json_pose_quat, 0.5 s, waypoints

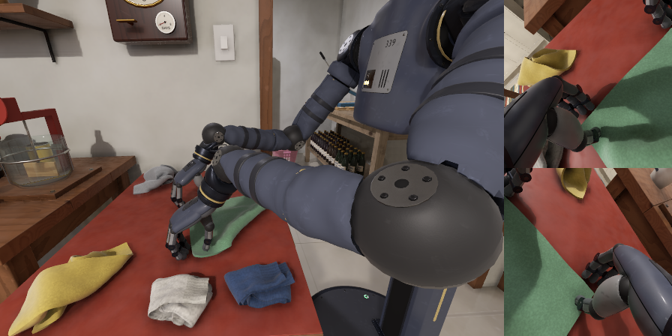R 596 -80 816, -4 -3 -100, 87 49 -5, 29, tips 15 25 124, 21 69 125, 4 69 125, -12 68 121, -28 71 110. L 544 117 816, -5 0 -100, -100 1 5, 28, tips 15 -25 124, 21 -69 125, 4 -69 125, -12 -68 122, -28 -71 109. Base. Camera 417 548 1161, -1 -94 -35, -100 2 -3
{"right": {"position": [0.596, -0.080, 0.816], "rotation": [0.008, -0.503, -0.864, 0.022], "gripper": 0.029, "thumb": [0.015, 0.025, 0.124], "index": [0.021, 0.069, 0.125], "middle": [0.004, 0.069, 0.125], "ring": [-0.012, 0.068, 0.121], "little": [-0.028, 0.071, 0.110]}, "left": {"position": [0.544, 0.117, 0.816], "rotation": [0.017, 0.703, -0.711, -0.019], "gripper": 0.028, "thumb": [0.015, -0.025, 0.124], "index": [0.021, -0.069, 0.125], "middle": [0.004, -0.069, 0.125], "ring": [-0.012, -0.068, 0.122], "little": [-0.028, -0.071, 0.109]}, "base": [0.000, 0.000, 0.000]}

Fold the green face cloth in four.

{"right": {"position": [0.593, -0.083, 0.811], "gripper": 0.007, "thumb": [0.016, 0.040, 0.121], "index": [0.021, 0.060, 0.123], "middle": [0.004, 0.065, 0.124], "ring": [-0.012, 0.063, 0.121], "little": [-0.028, 0.065, 0.110]}, "left": {"position": [0.541, 0.118, 0.813], "gripper": 0.007, "thumb": [0.017, -0.041, 0.121], "index": [0.020, -0.060, 0.123], "middle": [0.004, -0.064, 0.124], "ring": [-0.012, -0.062, 0.122], "little": [-0.028, -0.064, 0.109]}}
